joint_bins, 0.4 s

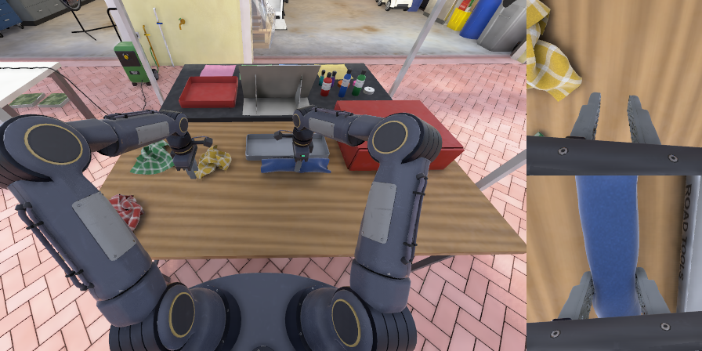R joints -3 50 11 71 -31 66 -65, 582 -138 95, 0 1 -100, 100 0 0, 43. L joints 9 34 9 87 -28 62 -77, 517 262 122, 0 0 -100, -100 -1 0, 30. Torso joints 466. Base. Head 0 52. Camera 50 0 693, 62 0 -78, 0 -100 0

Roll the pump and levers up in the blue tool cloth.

128 128 128 128 128 128 128 87 128 128 128 128 128 128 128 69 128 137 138 128 128 128
